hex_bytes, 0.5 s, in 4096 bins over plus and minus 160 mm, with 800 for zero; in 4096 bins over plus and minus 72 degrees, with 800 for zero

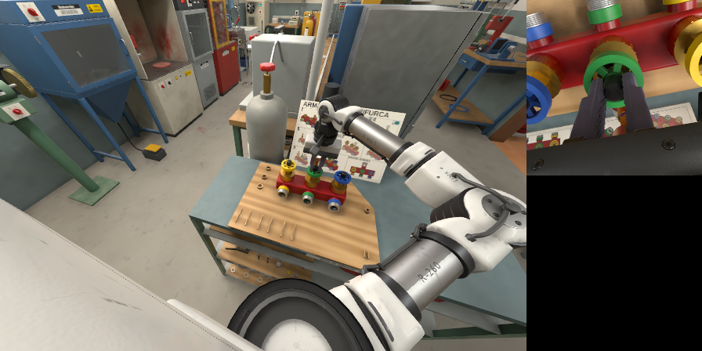R 193 445 470, 0 100 1, -95 0 33, 18. Base. Camera 598, 0 72 69, 100 0 0

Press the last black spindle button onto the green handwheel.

7FF7FF758800800800EBD800800800
